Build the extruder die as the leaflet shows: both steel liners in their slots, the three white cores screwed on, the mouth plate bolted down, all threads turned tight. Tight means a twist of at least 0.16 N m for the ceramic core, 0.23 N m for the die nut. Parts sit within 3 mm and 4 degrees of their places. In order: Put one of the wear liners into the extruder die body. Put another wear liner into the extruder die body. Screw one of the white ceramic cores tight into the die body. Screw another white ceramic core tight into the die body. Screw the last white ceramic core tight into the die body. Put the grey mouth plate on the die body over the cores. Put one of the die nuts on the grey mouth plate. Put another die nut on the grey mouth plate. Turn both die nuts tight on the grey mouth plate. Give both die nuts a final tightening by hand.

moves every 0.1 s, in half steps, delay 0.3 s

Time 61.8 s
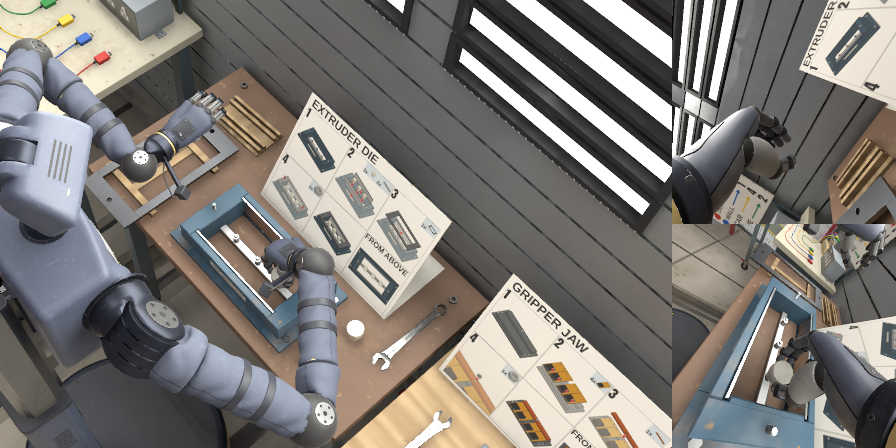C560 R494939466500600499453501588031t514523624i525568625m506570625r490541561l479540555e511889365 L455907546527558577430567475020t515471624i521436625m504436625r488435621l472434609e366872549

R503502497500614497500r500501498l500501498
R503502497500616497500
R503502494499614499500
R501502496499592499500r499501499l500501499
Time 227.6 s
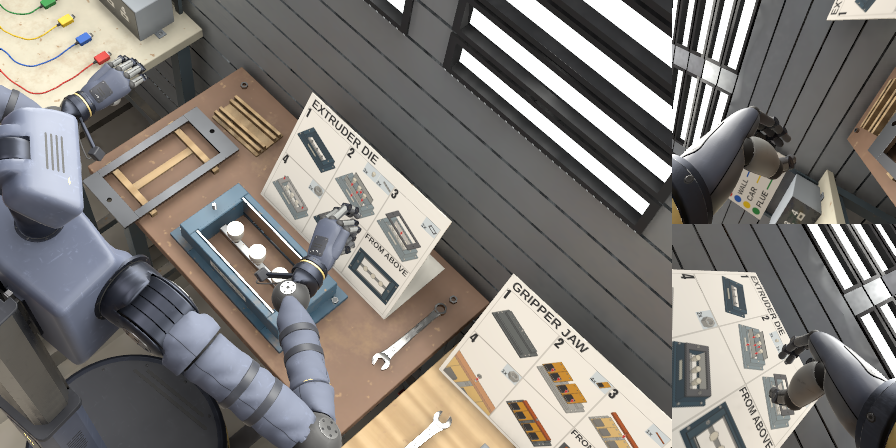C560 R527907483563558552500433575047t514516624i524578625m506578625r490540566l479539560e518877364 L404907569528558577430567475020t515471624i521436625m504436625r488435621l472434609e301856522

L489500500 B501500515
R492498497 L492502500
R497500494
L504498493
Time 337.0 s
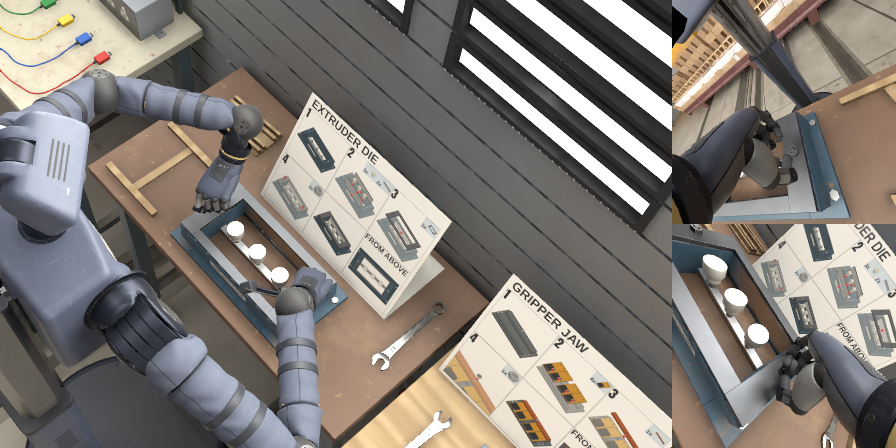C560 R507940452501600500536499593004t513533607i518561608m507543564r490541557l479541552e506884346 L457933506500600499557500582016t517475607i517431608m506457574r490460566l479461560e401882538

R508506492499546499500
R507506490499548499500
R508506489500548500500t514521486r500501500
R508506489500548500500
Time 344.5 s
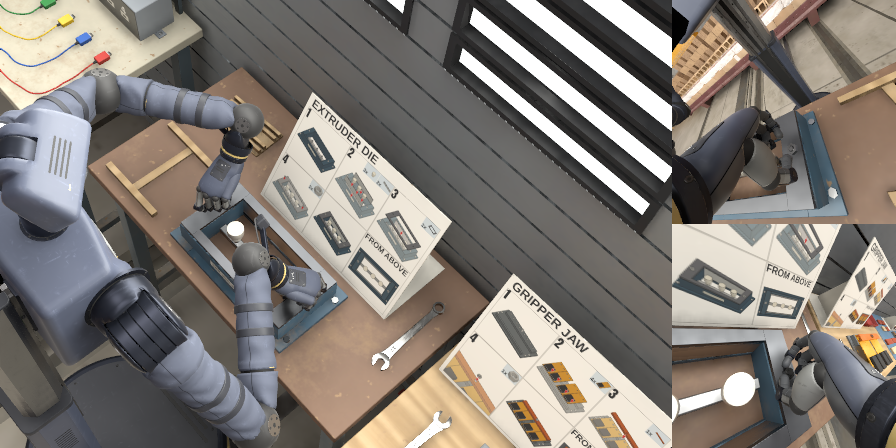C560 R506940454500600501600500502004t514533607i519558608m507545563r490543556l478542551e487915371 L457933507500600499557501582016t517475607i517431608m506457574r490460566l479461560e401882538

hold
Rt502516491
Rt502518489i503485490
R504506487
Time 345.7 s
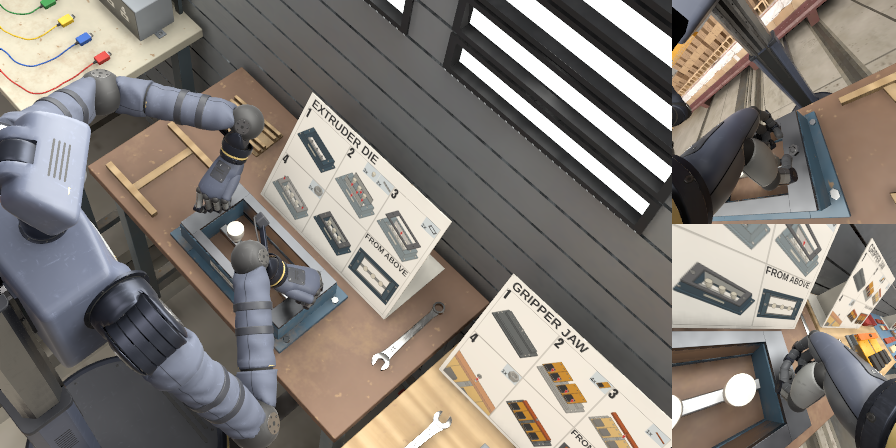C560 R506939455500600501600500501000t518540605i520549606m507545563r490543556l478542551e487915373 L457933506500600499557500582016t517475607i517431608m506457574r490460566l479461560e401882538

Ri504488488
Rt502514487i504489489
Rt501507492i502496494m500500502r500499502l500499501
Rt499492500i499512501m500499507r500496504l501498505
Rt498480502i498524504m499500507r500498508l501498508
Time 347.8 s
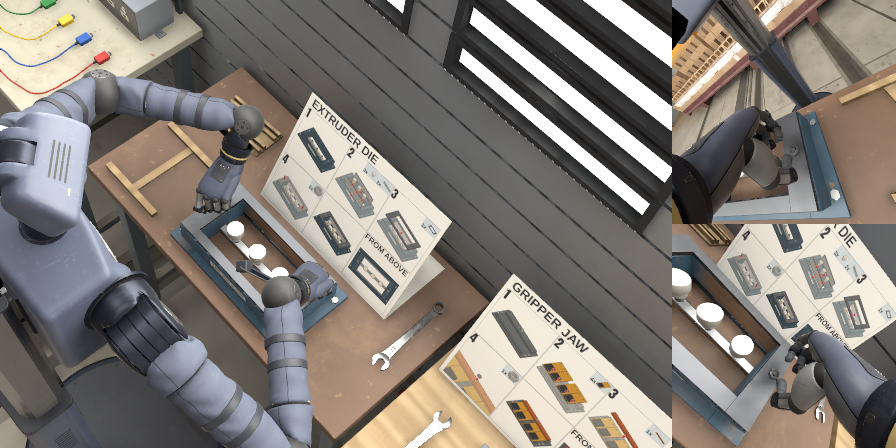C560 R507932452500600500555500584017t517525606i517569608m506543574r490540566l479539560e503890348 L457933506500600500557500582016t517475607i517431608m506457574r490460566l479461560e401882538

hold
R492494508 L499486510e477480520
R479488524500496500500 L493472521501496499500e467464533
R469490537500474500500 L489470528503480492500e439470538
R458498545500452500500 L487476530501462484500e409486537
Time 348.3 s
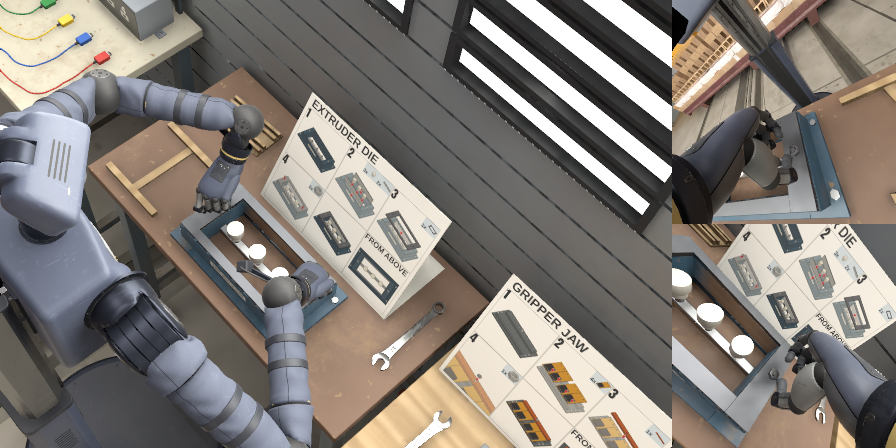C560 R507932452500600500555500583016t517525606i517569608m506543574r490540566l479539560e503890348 L457933506500600500557500582016t517475607i517431608m506457574r490460566l479461560e401882538

R448500555500442500500 L486476531503450477500e391494532
R439502566501438501500 L484478533504446476500e381500525
R436502572501436501500 L483474537504444476500
R433502572500438500500 L484472541503444475500
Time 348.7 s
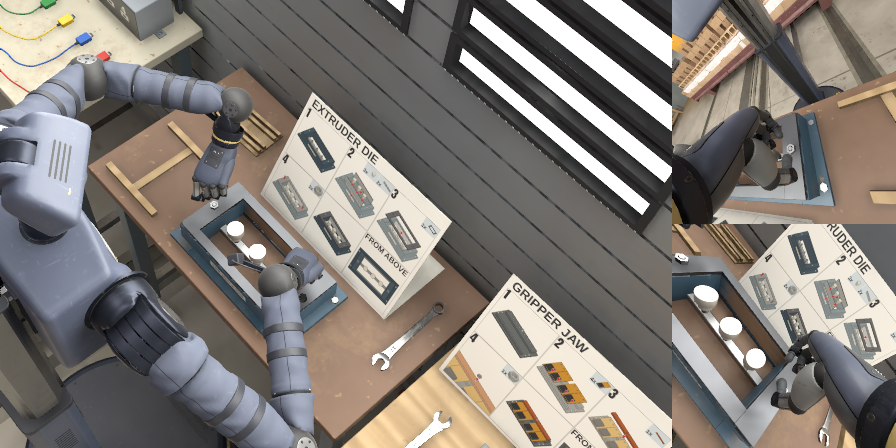C560 R501930460500600500539500592016t517525606i517569608m506543574r490540566l479539560e505893355 L455926512506600502544496590016t517475607i517431608m506457574r490460566l479461560e393876544

R432502573500438500500 L484470544503444475500
R432502573500438503500 L482470544504446476500
R433502575501438501500 L482470544504446476500
R435502573501438501500 L483472542503446475500
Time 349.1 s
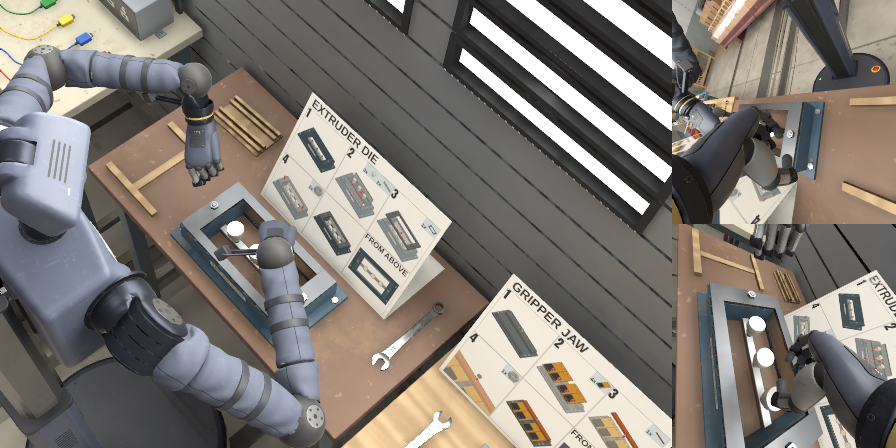C560 R486930475501600500493500600016t517525606i517569608m506543574r490540566l479539560e508897372 L452920521523597511502488599016t517475607i517431608m506457574r490460566l479461560e371875548

R436502569501438501500 L483472542499448473500
R442502564501438501500 L483470542494450469500
R450504555501444501500 L483470542490454465500
R459506544500456500500 L484472541487458462500
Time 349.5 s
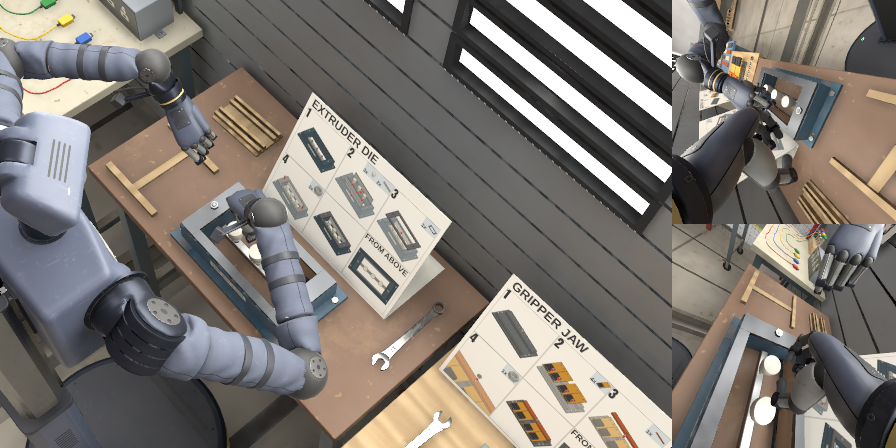C560 R469930494500600499443500582016t517525606i517569608m506543574r490540566l479539560e508898401 L448912533534590527455491589016t517475607i517431608m506457574r490460566l479461560e346869546

R472512531501474499500 L487472538486458460500
R482514521 L490474533487460462500
R492512508501500501500 L497482517493474473500
L504490501497488486500
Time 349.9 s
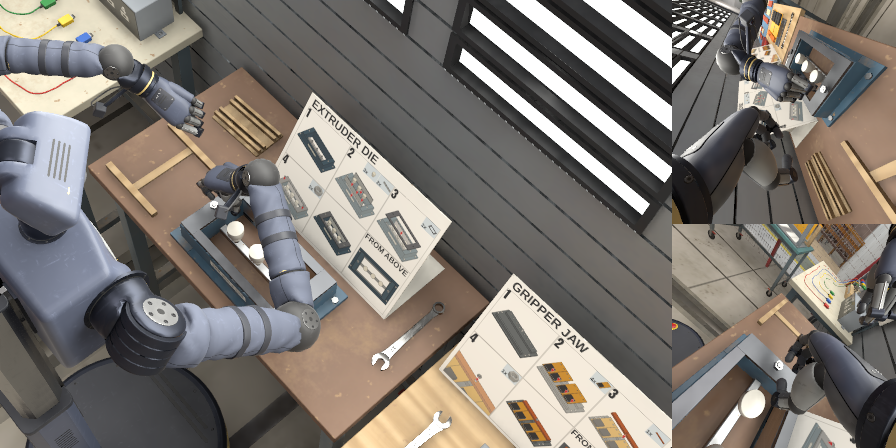C560 R459931505500600499418500557016t517525606i517569608m506543574r490540566l479539560e504896416 L444906542545583533430510571016t517475607i517431608m506457574r490460566l479461560e331862542

L508496494497492492500
L510498493496492493500
R501502499 L510498493497492494500
L508498492497492494500
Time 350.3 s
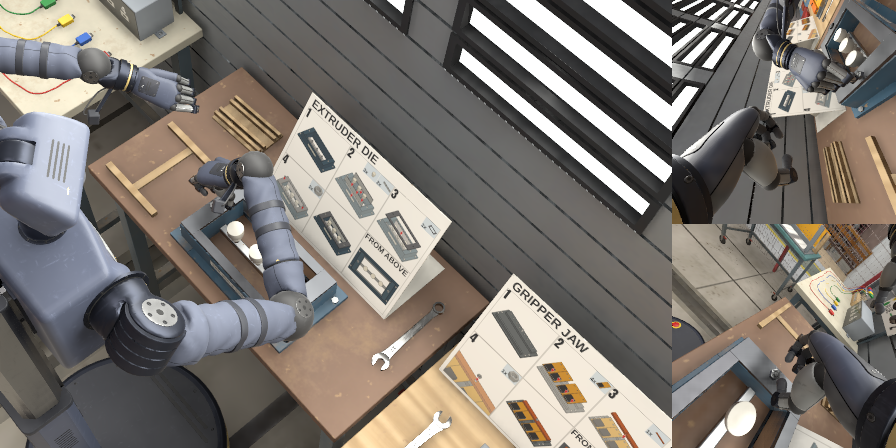C560 R456933508500600500416500554016t517525606i517569608m506543574r490540566l479539560e502896420 L442901549554575538421530554016t517475607i517431608m506457574r490460566l479461560e323855538

L507498490499492493500
L506496489499492493500
L504498487497492494500
L501498493500490494500
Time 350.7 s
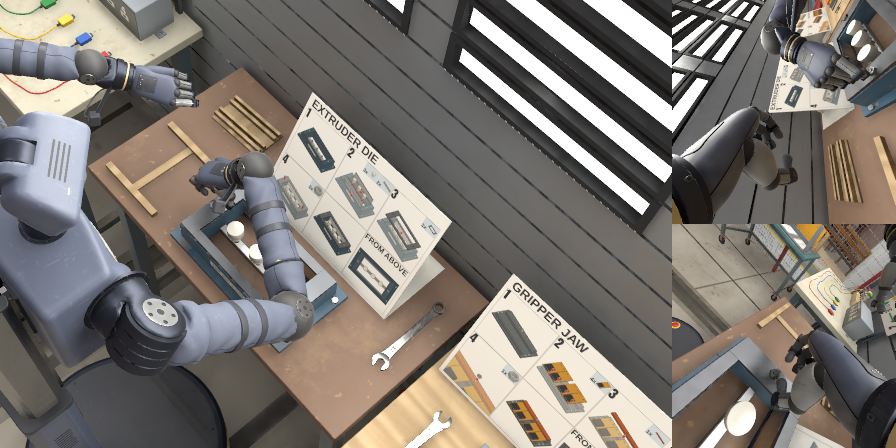C560 R457933508500600500416500554016t517525606i517569608m506543574r490540566l479539560e502896420 L441900551556574539420535548016t517475607i517431608m506457574r490460566l479461560e321853537

Re489498523 L501496501501488493500
L508496497499490490500
L508504497497490489500
L501504504496490490500
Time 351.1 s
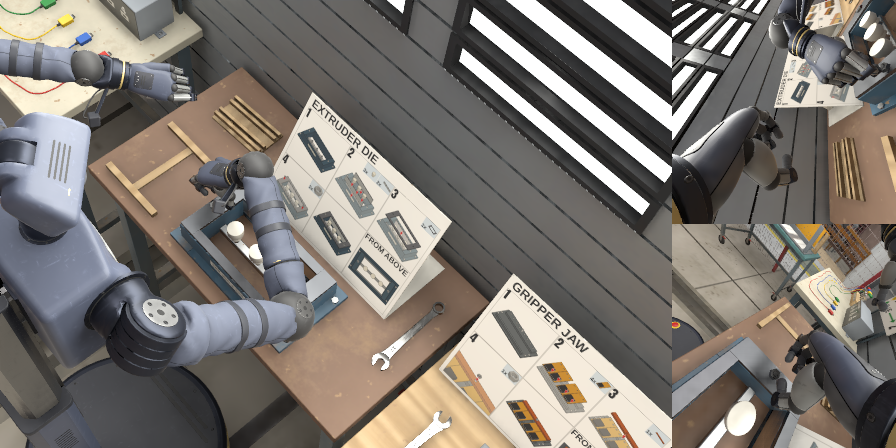C560 R457933508500600500416500554016t517525606i517569608m506543574r490540566l479539560e502897420 L440899554557571541419540543016t517475607i517431608m506457574r490460566l479461560e320853536

L503494514497490492500
L503496514497490492500
L504496513497490492500
L504498510497490492500
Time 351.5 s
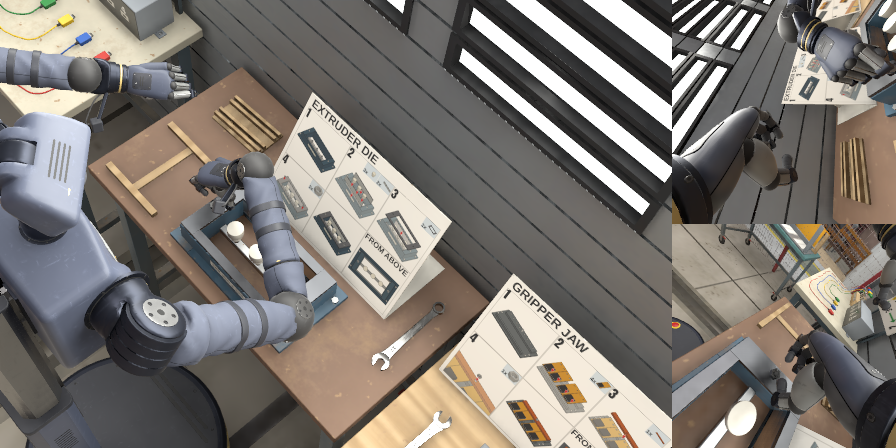C560 R457933508500600500416500554016t517525606i517569608m506543574r490540566l479539560e502896420 L440897554559568544419546536016t517475607i517431608m506457574r490460566l479461560e318857534

L504496510497490492500
L501496510497490492500
L499492516497484486500
L494484525493472476500e487586442
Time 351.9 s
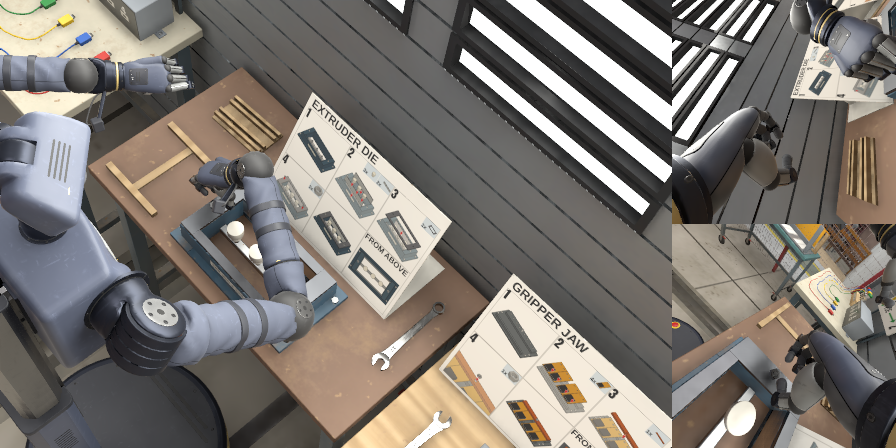C560 R457933508500600500416500554016t517525606i517569608m506543574r490540566l479539560e502896420 L439896557560565547420552529016t517475607i517431608m506457574r490460566l479461560e315864530

L491486525492474477500e493580442
L497494511496486487500e493536467
Le492502489
hold
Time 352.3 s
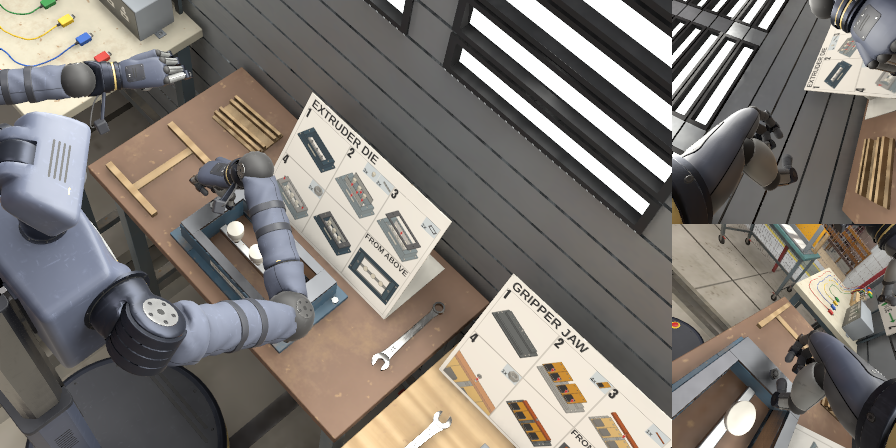C560 R457933508500600500416500554016t517525606i517569608m506543574r490540566l479539560e502896420 L438893561561560552424563517016t517475607i517431608m506457574r490460566l479461560e314878523

hold
hold
hold
L507500496
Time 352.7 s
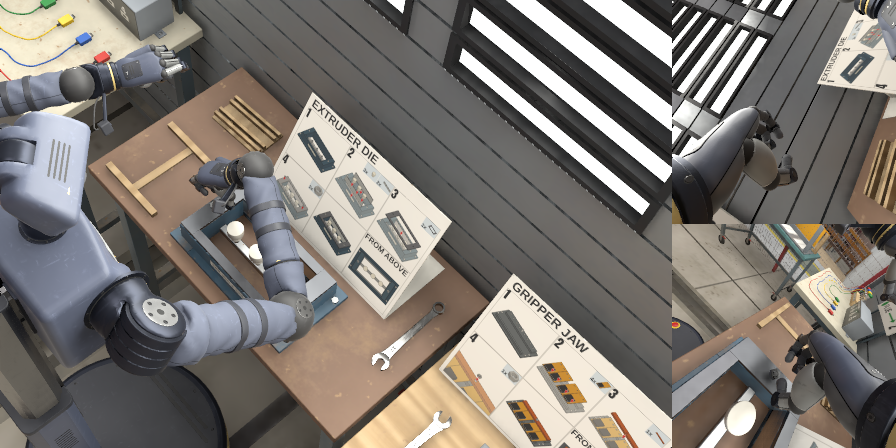C560 R457933508500600500416500554016t517525606i517569608m506543574r490540566l479539560e502896420 L437892563561558555427567511016t517475607i517431608m506457574r490460566l479461560e315884519

hold
R501502499
hold
hold
R501510499500520500500t500499500
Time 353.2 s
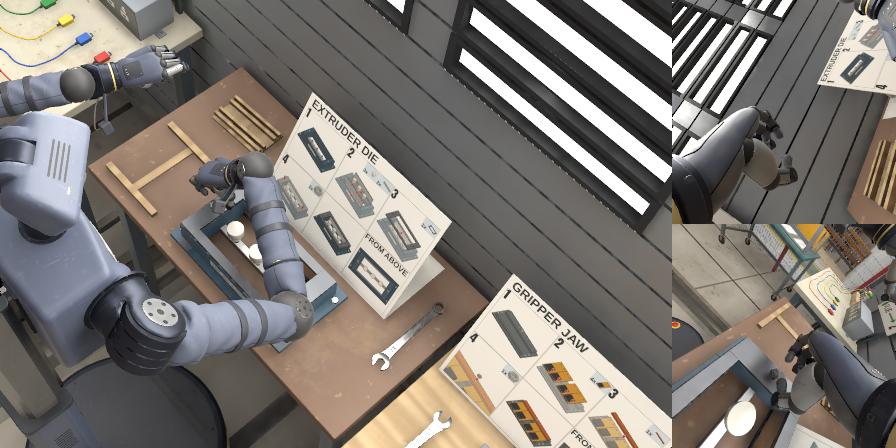C560 R457933508500600500416500554016t517525606i517569608m506543574r490540566l479539560e502896420 L437891563561557555427567511016t517475607i517431608m506457574r490460566l479461560e315884519

R503520497500540500500t500500501i500499500
R503524494500544500500
R501524496501540499500
R501524499501524499500
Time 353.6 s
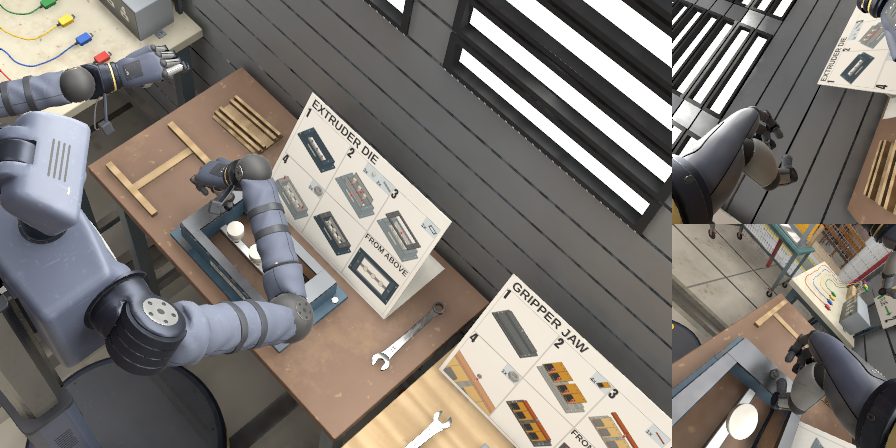C560 R457934508500600500422500562016t517525606i517569608m506543574r490540566l479539560e502897419 L437891563561557555427567511016t517475607i517431608m506457574r490460566l479461560e315884519

R501522499t501504499i501496500
R501516499t501505499i501495500
hold
Ri500495500
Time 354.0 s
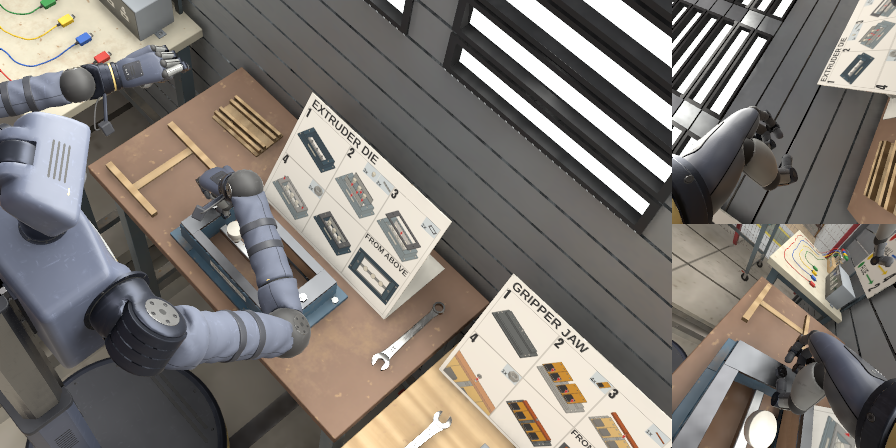C560 R457939508500600500438500579016t517525607i517568608m506543574r490540566l479539560e501901413 L437891563561557555427567511016t517475607i517431608m506457574r490460566l479461560e315884519

Rt500501500i500495500
Rt500502500i500495500
Rt500503500i501495500
Rt500501500i500499499
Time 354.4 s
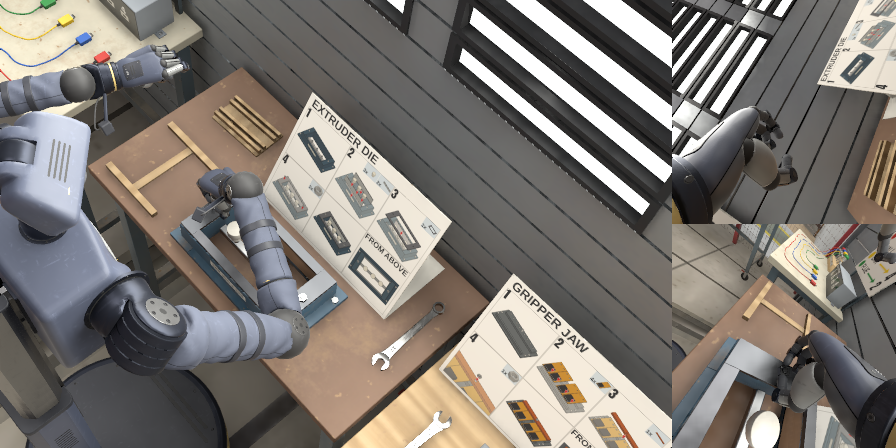C560 R457940508501600500438500579008t518530606i518562608m506543574r490540566l479539560e500902413 L437891563561557555427567511016t517475607i517431608m506457574r490460566l479461560e315884519

Rt501507497i502493496m500500499r500500499l500500499
Rt502515492i503486490m500500497r500500497l500500497
Rt502520489i504481487l501500497
Rm500500497r500500497
R503502497500504500500t503521488i505479486m500500497r500500497l501501498
R504502499500520500500m500500497l501500498
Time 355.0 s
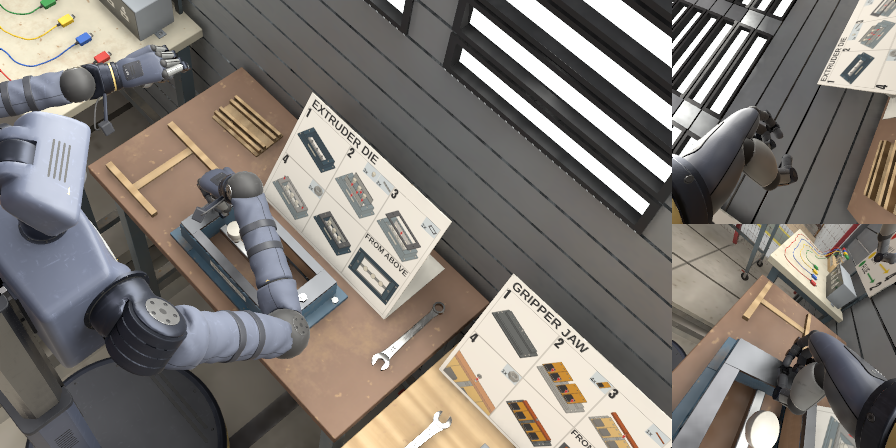C560 R457940508501600500438500579005t518532606i519560608m506543573r490540565l478539559e500902413 L437891563561557555427567511016t517475607i517431608m506457574r490460566l479461560e315884519

R504504499500536500500m500500497r500500497l500500498
R504504499501546501500m500500497r500500497l500500498
R506504497501548501500
R507504499500548500500m500500497r500501497l500501498
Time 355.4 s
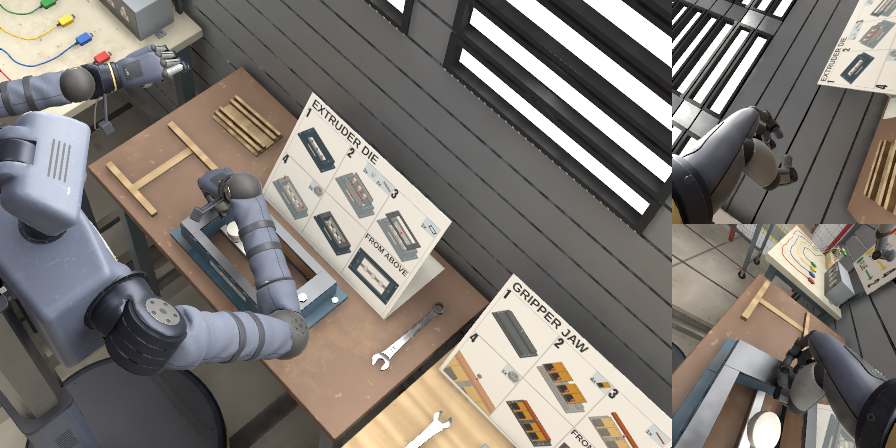C560 R457940508501600500443501582004t517532606i518560608m506543569r490540561l479540555e500902412 L437891563561557555427567511016t517475607i517431608m506457574r490460566l479461560e315884519

R507504499500546500500
R507504499500530500500
Rt508521487m500501499r500501499l500501499
hold
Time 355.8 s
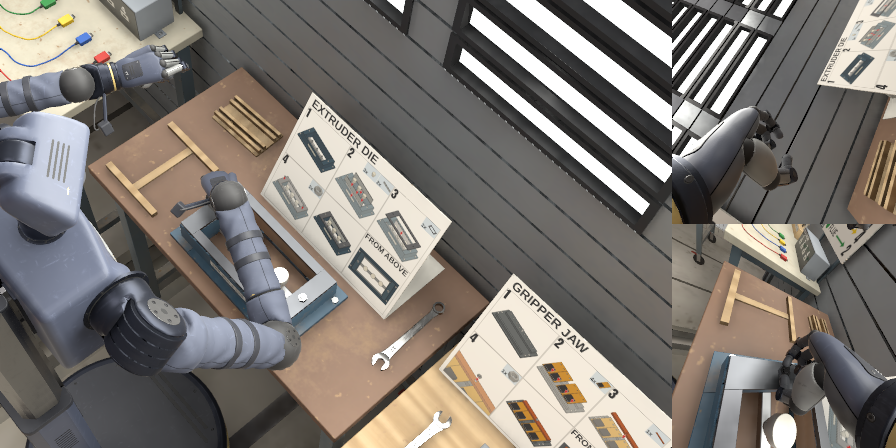C560 R456939508500600500473500596004t514533607i518560609m506543565r490540558l479540553e496907409 L437891563561557555427567511016t517475607i517431608m506457574r490460566l479461560e315884519

hold
R510504499500522500500t509521486m500501499r499501499l500500499
R510506499500542500500
R508506497499548499500
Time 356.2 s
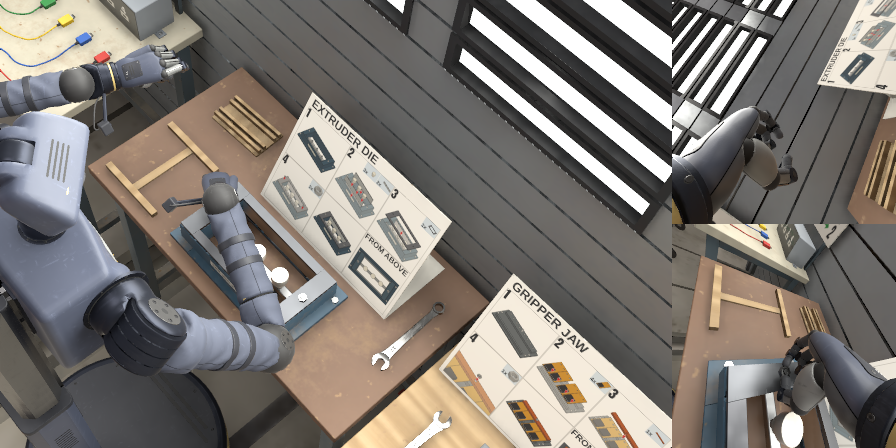C560 R456939507500600500485500599005t512533607i518561609m506544563r490542557l478542552e494909409 L437891563561557555427567511016t517475607i517431608m506457574r490460566l479461560e315884519

R511504497499546499500
R511504497500530500500t512521486r500501500
R513506496500514500500
hold
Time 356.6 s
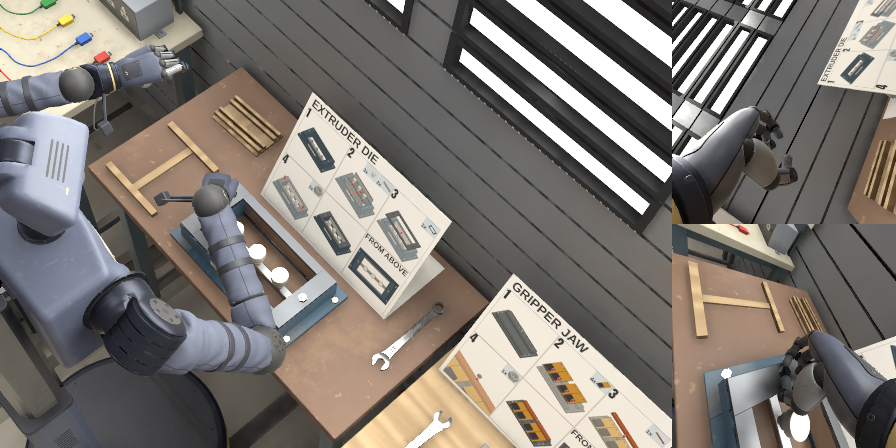C560 R456939507500600500507500600005t510533607i519561609m506545563r490542556l478542551e489912409 L437891563561557555427567511016t517475607i517431608m506457574r490460566l479461560e315884519

hold
R514506494499522499500
R514506494499540499500
R516506493499548499500t504519487 L508502497
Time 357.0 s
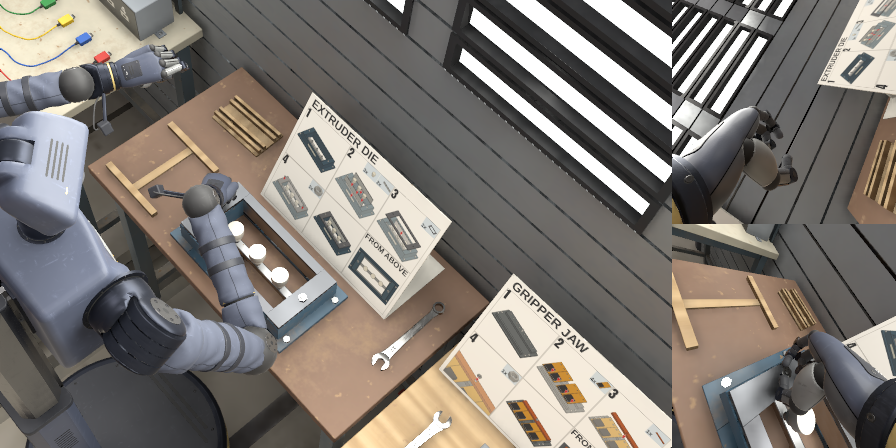C560 R456939508499600500520500598006t514532607i519561609m506545563r490543556l478542551e485914409 L437891563561557555427567511016t517475607i517431608m506457574r490460566l479461560e315884519

R517504492499546499500e458508534
R518504490500530500500
hold
hold
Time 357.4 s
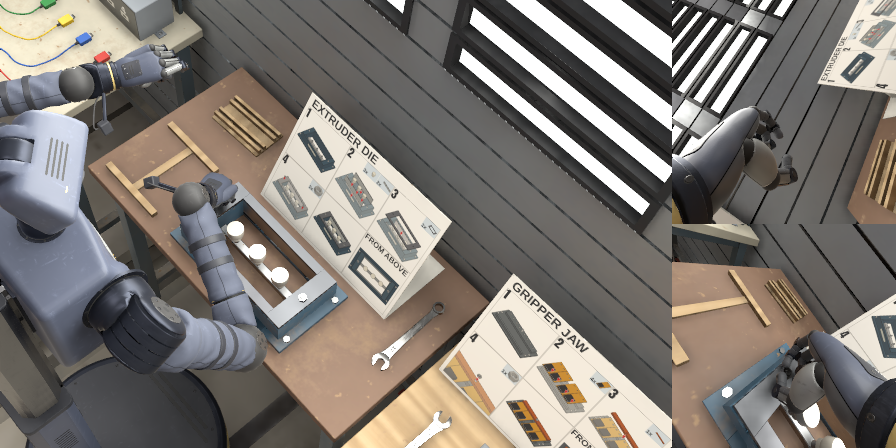C560 R455939508500600500545500589004t519534606i519559609m506545563r490543556l478542551e478917413 L436891564561557555427567511016t517475607i517431608m506457574r490460566l479461560e315884519

R506500494500500500500
Rt499511494i504483488
R504500487t498511495i503483490
hold
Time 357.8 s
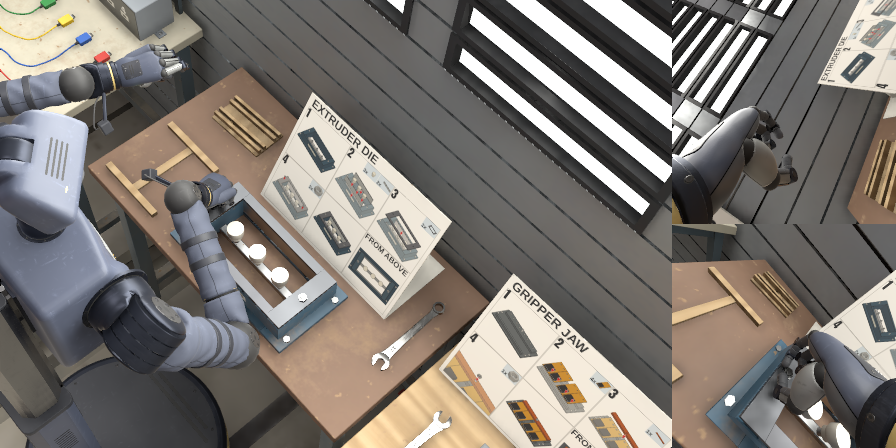C560 R455939509499600501552499586000t521541602i519556607m506545563r490543556l478542551e477917413 L437892564561557555427567511016t517475607i517431608m506457574r490460566l479461560e315884519

R506502486500500500500t499513493i504482489
R506504489t500514491i504481488
Ri504480487
Rt500514490i504481487
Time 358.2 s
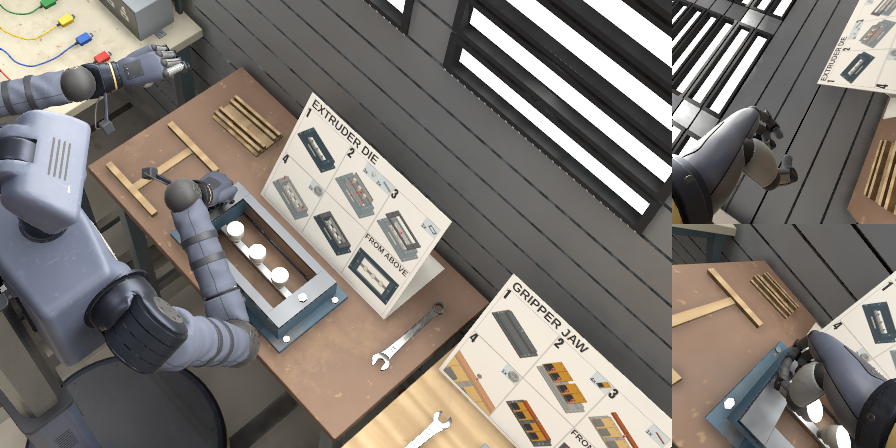C560 R455939509500600501552499586000t521543603i520553606m506545562r490543556l478542551e476917414 L437892564561558555427567511016t517475607i517431608m506457574r490460566l479461560e315884519

Rt500513490i504483487
Rt499505495i502493493m500499503r500499502l501499501
R506506486t497489500i499509499m500500505r500498506l501498506
Rt497481502i498518501m500499510r501496507l501498505
Rt497482504i498519502r500498507
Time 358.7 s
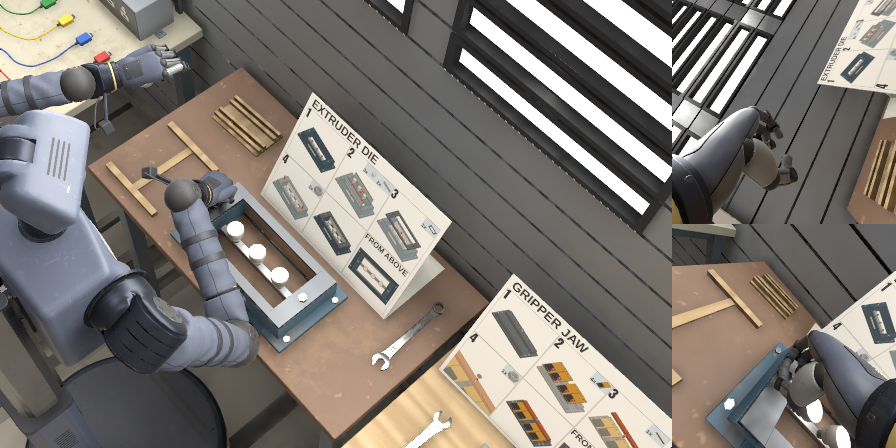C560 R455939509499600502552499586000t521543604i519552607m506545562r490543556l478542551e476917414 L437892564561558555427567511016t517475607i517431608m506457574r490460566l479461560e315884519

Rt498486505i498515502l500500502
Rt499494501i500504500m500500503r500501503
Rt500499500i500498500l500500502 L503504500
Rt500501499
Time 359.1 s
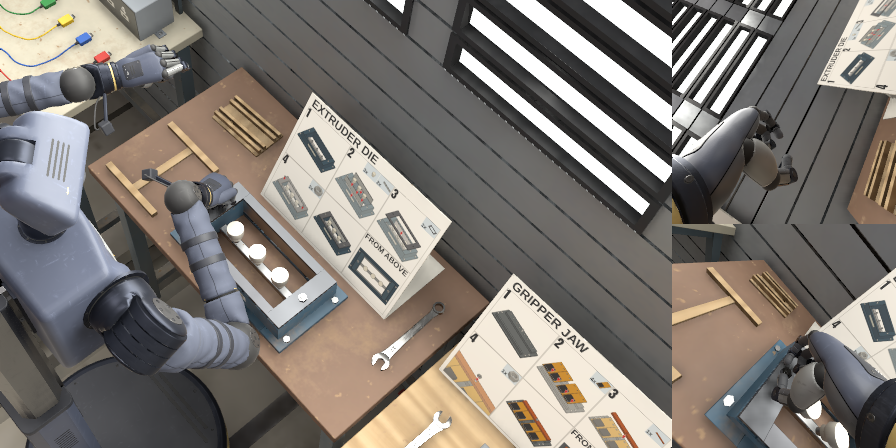C560 R456939508500600501552499585012t518528605i517568608m506544571r490539563l479539556e477917413 L437891563561557555427567511016t517475607i517431608m506457574r490460566l479461560e315884519

Rl500500502
Rt500501500i500499500
R501502499i500499500
R501502499499494499500t500501500i500499500l501500501
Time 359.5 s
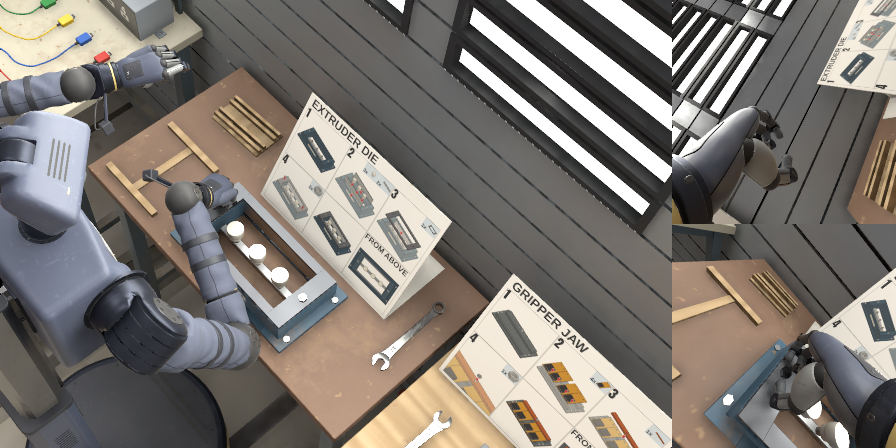C560 R456939508500600501552499586019t517524606i517571608m506544574r490540566l478539558e477917413 L437892563561557555427567511016t517475607i517431608m506457574r490460566l479461560e315884519

R507498496499470499500
R513496493497446500500
R513492496499434501500
R506490497501430501500
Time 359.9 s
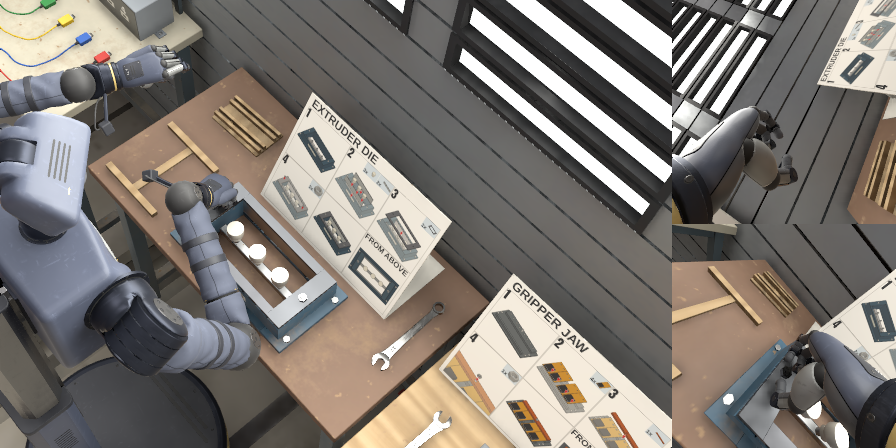C560 R456939508500600501550500587017t517525606i517569608m506544574r490540566l478539559e477917413 L437891563561557555427567511016t517475607i517431608m506457574r490460566l479461560e315884519

R501490499501430501500
R500490500501428501500
R501490501500428503500
R501490501499428501500
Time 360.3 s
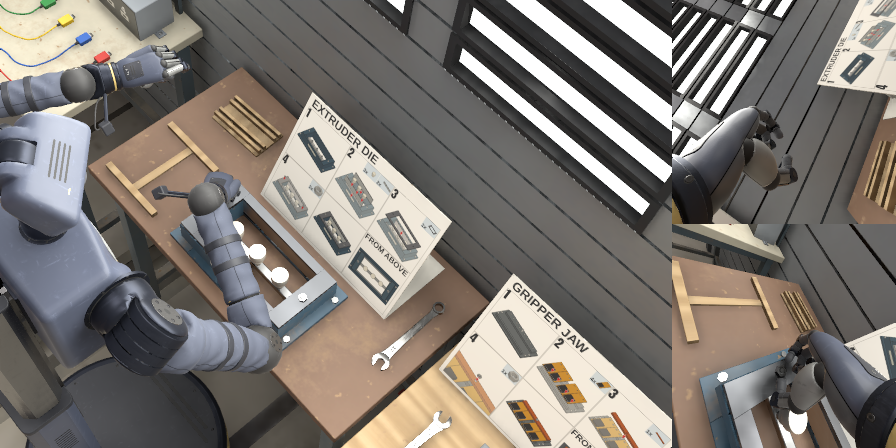C560 R457937507501600500507500600016t517525606i517569608m506544574r490540566l479539560e489912409 L437891563561557555427567511016t517475607i517431608m506457574r490460566l479461560e315884519

R503490500500428500500 L506502497
R501490499501430501500
R500490500500434503500
R500492500500444503500
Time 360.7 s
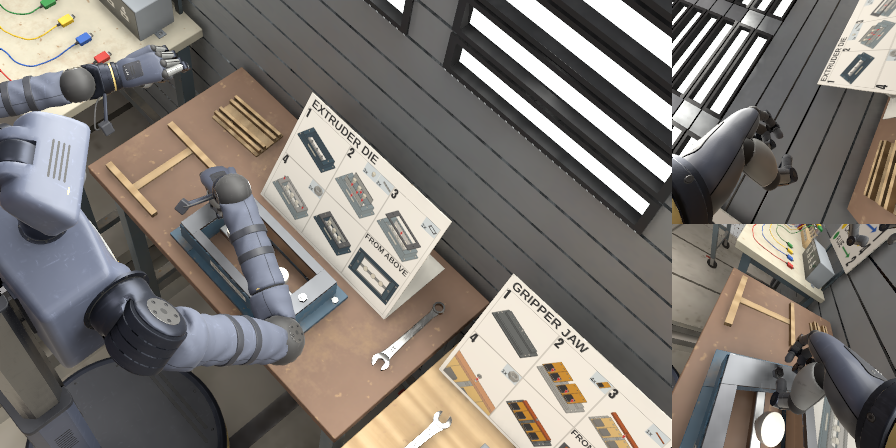C560 R457935508501600499455501589016t517525606i517569608m506544574r490540566l479539560e499903412 L437891563561557555427567511016t517475607i517431608m506457574r490460566l479461560e315884519

R500496500500468500500
R501500499500490500500
hold
hold
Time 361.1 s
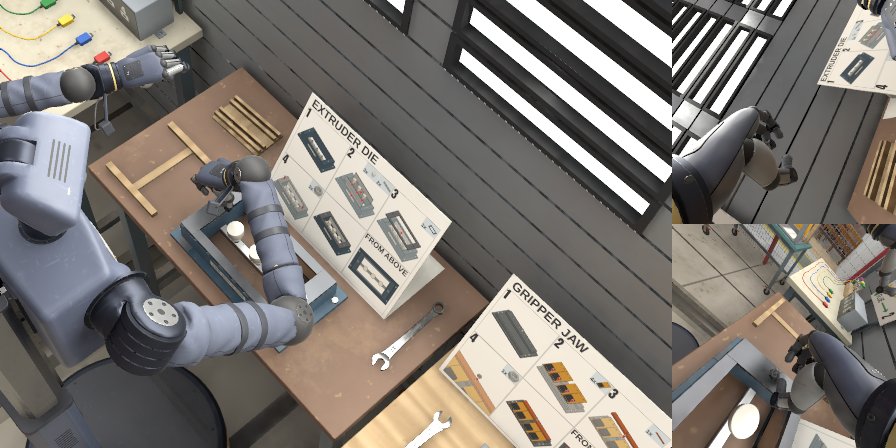C560 R457933508500600500418500558016t517525606i517569608m506544574r490540566l479539560e502896419 L437891563561557555427567511016t517475607i517431608m506457574r490460566l479461560e315884519

R501508496500480500500
R500514497500458500500
R500516500499448501500t500502500i501497499m500500499r500500499l500500499
R500518500499448501500t500499500i500499500m500500501r499500500l500499500
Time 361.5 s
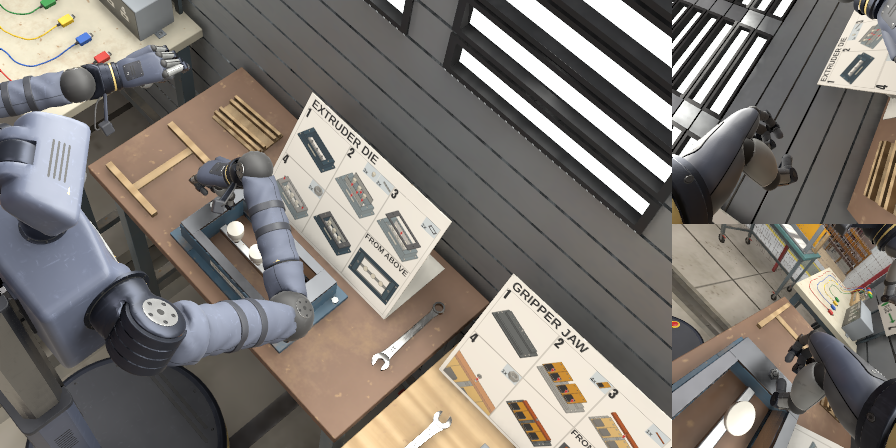C560 R457932508500600500416500554016t517525606i517569608m506544574r490540566l479539560e502896420 L437891563561557555427567511016t517475607i517431608m506457574r490460566l479461560e315884519

R500518497500452500500t500501500m500500501
R500518497500460500500m500500501
R501520499500476500500
R500522497t500503500i500496500r501500500l500501500
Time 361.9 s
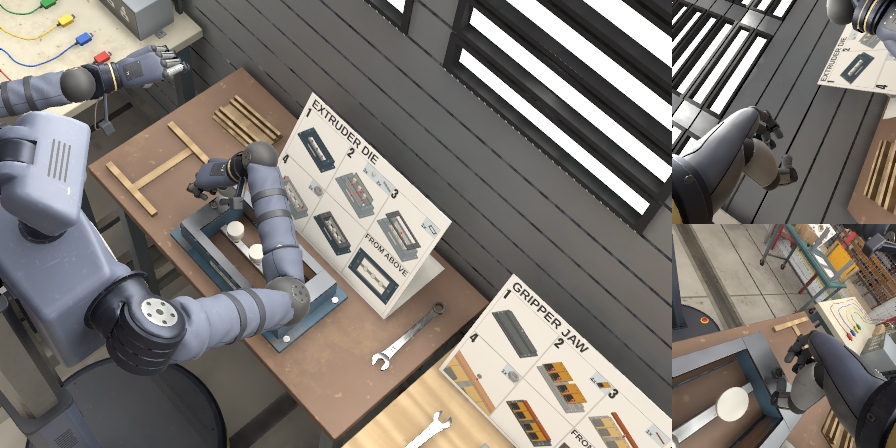C560 R456935508500600500402500522015t517526606i518567607m506544574r490540566l479539559e500893427 L437891563561557555427567511016t517475607i517431608m506457574r490460566l479461560e315884519

R501516496t500505500i500495500
Ri500495500
Ri501495500
Ri501495500
